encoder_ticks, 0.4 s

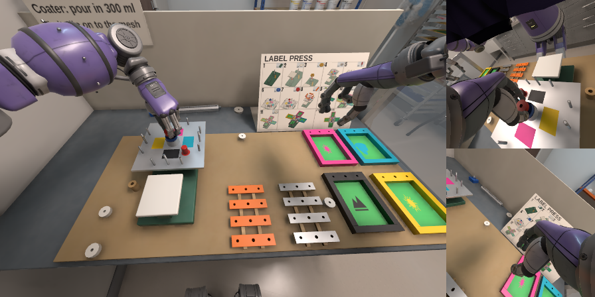R joints 68 65 -12 120 71 -91 20, 480 -302 228, -1 0 -100, 97 25 -1, 39, tips 15 20 124, 24 74 125, 6 73 125, -10 40 66. L joints 121 36 -93 70 129 -94 -99, 517 147 155, 0 -1 -100, 69 72 -1, 22, tips 16 -29 124, 23 -66 125, 6 -65 125, -10 -43 55. Torso joints 388. Base. Head -2 50. Camera 177 -3 463, 65 -3 -76, -4 -100 0
2826,2783,1915,3412,2859,1011,2280,39,15,20,124,24,74,125,6,73,125,-10,40,66,3424,2453,993,2839,3513,974,923,22,16,-29,124,23,-66,125,6,-65,125,-10,-43,55,388,0,0,2048,2020,2614

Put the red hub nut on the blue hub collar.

2826,2782,1916,3411,2860,1011,2280,39,15,19,124,24,73,125,6,74,125,-10,40,67,3491,2276,856,2730,3436,751,388,7,15,-44,119,23,-56,122,6,-58,122,-10,-43,55,388,0,0,2048,2019,2614
